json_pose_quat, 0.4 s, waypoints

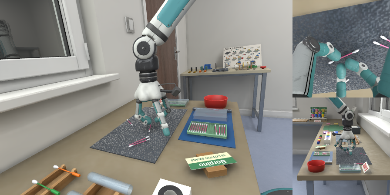R 582 262 22, 0 1 -100, 82 57 0, 13, tips 0 -15 133, 113 -36 129, 9 12 133, -9 12 133, -113 -37 129. Base. Camera 300 669 246, 57 -78 -25, -82 -57 -11
{"arm": {"position": [0.582, 0.262, 0.022], "rotation": [0.002, -0.464, -0.886, -0.003], "gripper": 0.013, "thumb": [0.000, -0.015, 0.133], "index": [0.113, -0.036, 0.129], "middle": [0.009, 0.012, 0.133], "ring": [-0.009, 0.012, 0.133], "little": [-0.113, -0.037, 0.129]}, "base": [0.000, 0.000, 0.000]}

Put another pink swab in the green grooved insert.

{"arm": {"position": [0.590, 0.265, 0.010], "rotation": [0.000, -0.514, -0.858, 0.000], "gripper": 0.014, "little": [-0.114, -0.037, 0.128]}}
